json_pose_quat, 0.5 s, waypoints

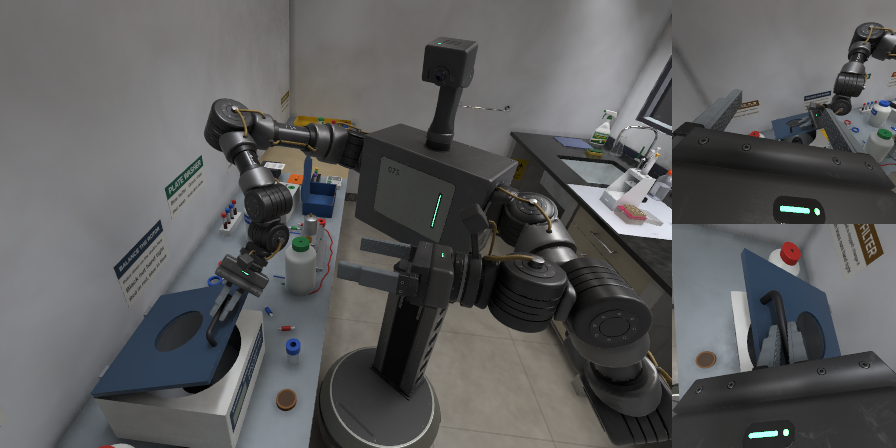R 619 -148 331, 75 7 -66, 52 -68 52, 12. L 547 160 644, 41 -91 -7, -87 -37 -32, 110. Base. Camera 850 373 940, -63 -54 -56, -69 72 7
{"right": {"position": [0.619, -0.148, 0.331], "rotation": [0.136, 0.828, 0.379, 0.390], "gripper": 0.012}, "left": {"position": [0.547, 0.160, 0.644], "rotation": [0.270, 0.541, -0.491, 0.627], "gripper": 0.110}, "base": [0.000, 0.000, 0.000]}

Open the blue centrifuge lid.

{"right": {"position": [0.665, -0.205, 0.410], "rotation": [0.136, 0.826, 0.383, 0.391], "gripper": 0.000}, "left": {"position": [0.548, 0.158, 0.644]}}
